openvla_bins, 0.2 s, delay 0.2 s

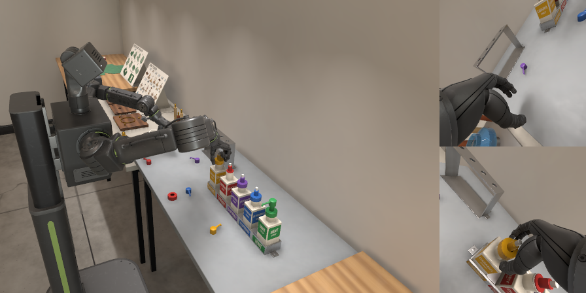R -2 57 1374, -5 90 44, 79 -23 56, 45, tips 12 10 104, 20 68 105, 6 68 106, -8 34 53, -18 33 49. L -267 -38 1677, -4 89 45, -100 -5 1, 45, tips 12 -11 104, 20 -68 105, 5 -68 106, -8 -34 55, -18 -33 50. Base. Camera 829, 4 -89 -45

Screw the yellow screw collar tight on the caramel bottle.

128 127 128 130 63 95 143 128 128 128 128 128 128 128 128 128 127 128 129 128 128 128 128 128 128 128 128 128 143 128 128 128 128 128 128 128 128 128 128 128 128 128 128 128 128 128 128
